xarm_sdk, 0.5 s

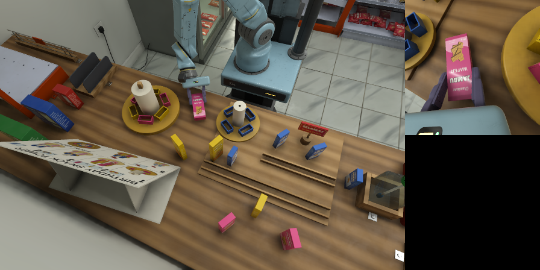R 419 -134 874, 68 40 -61, 51 -86 -1, 43. Base. Camera 888 171 1604, -42 -25 -87, -40 91 -7
arm.set_servo_cartesian([418.9, -133.6, 874.0, -179.5, -52.3, 30.0])
arm.set_gripper_position(504)
base.move(0.0, 0.0, 0.0)

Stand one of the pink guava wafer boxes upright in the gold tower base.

arm.set_servo_cartesian([414.7, -157.9, 936.8, -179.9, -48.7, 30.3])
arm.set_gripper_position(394)
